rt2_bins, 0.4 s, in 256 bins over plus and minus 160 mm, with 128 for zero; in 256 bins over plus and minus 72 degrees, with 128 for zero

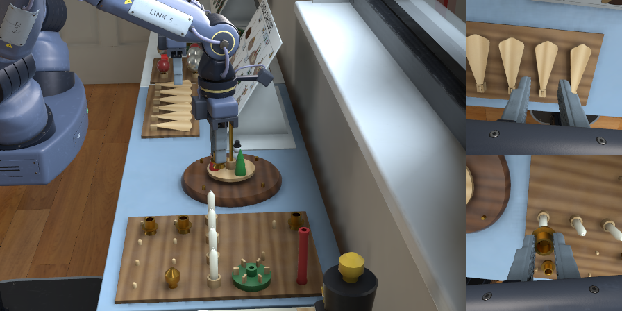R 477 -331 160, 0 0 -100, 21 -98 0, 20. L 394 185 124, 0 0 -100, 0 -100 0, 30. Base. Camera 442 -1519 743, 5 90 -44, 100 -6 -1

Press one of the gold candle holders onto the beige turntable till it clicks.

0 172 198 130 128 128 128 228 128 128 128 128 128 128 185 128 128 128
